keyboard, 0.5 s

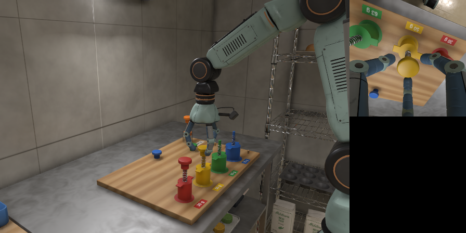R 96 330 833, 1 100 0, -72 0 -70, 51, tips 0 -33 146, 29 17 147, -29 17 147. Base. Camera 477, 0 26 97, 100 0 0

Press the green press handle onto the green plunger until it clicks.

> a1 r39 w22 x1
